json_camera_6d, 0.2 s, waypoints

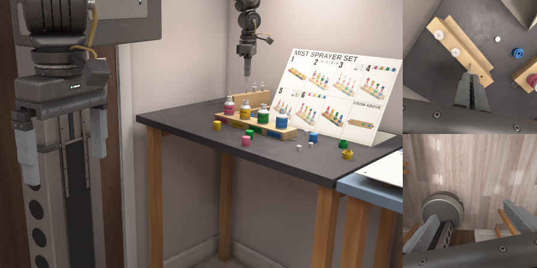R -183 37 610, -1 96 29, -52 24 -82, 110. L 187 -248 1810, -1 96 29, -31 28 -91, 4. Base. Camera 447, 1 -96 -29
{"right": {"position": [-0.183, 0.037, 0.610], "rotation": [0.857, 0.162, -0.490, -0.516, 0.244, -0.822], "gripper": 0.110}, "left": {"position": [0.187, -0.248, 1.810], "rotation": [0.949, 0.098, -0.299, -0.315, 0.277, -0.908], "gripper": 0.004}, "base": [0.000, 0.000, 0.000]}

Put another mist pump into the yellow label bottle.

{"right": {"position": [-0.183, 0.037, 0.610], "rotation": [0.857, 0.162, -0.490, -0.515, 0.244, -0.821], "gripper": 0.110}, "left": {"position": [0.186, -0.279, 1.795], "rotation": [0.949, 0.098, -0.299, -0.315, 0.276, -0.908], "gripper": 0.000}, "base": [0.000, 0.000, 0.000]}
